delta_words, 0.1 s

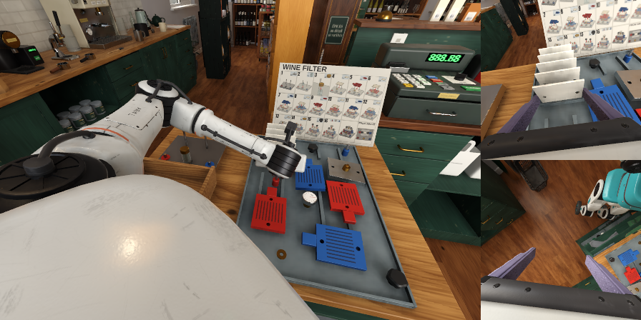R 482 86 -255, 0 100 0, -59 0 81, 128. L 128 452 515, 14 64 75, 98 1 -19, 109. Base. Head 54 41. Camera 505, 0 66 75, 100 0 0

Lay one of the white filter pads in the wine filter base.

L up 28 tipaway 0 close 10 B500500500
